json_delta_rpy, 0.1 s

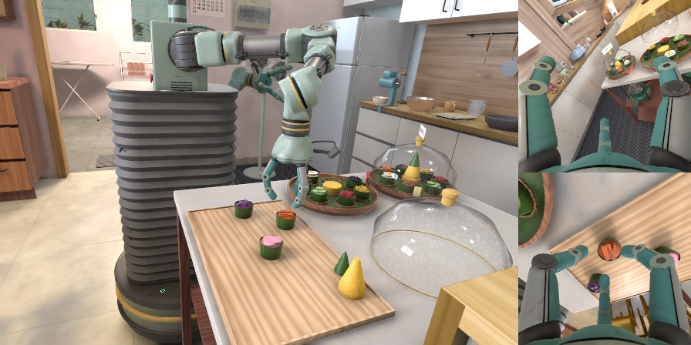R 226 -596 806, 0 0 -100, -82 -58 0, 56, tips 0 -36 147, 31 18 147, -32 18 147. L 433 26 998, 52 -85 -7, -85 -51 -12, 142, tips 0 82 147, 71 -41 147, -71 -41 147. Base. Camera -58 -1217 1110, 29 89 -35, 95 -30 5

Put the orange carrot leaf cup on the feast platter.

{"right": {"position": {"x": -0.1, "y": 0.1, "z": -2.9}, "grip": 0.39}}
